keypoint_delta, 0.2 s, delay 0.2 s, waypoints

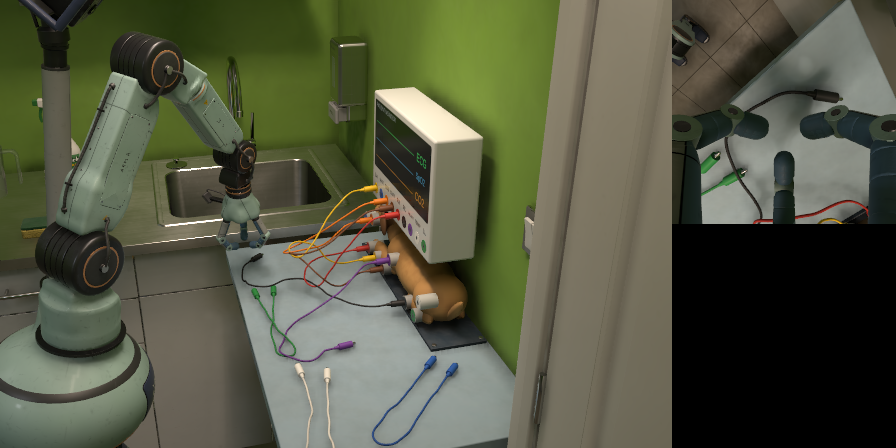R -227 814 1607, 1 99 16, 81 -10 57, 30, tips 0 -22 133, 20 11 133, -20 12 132. Camera 887, 0 43 90, 100 1 0

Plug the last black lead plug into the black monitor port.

R486511489521493550510489521t500505497i491495495m509495495
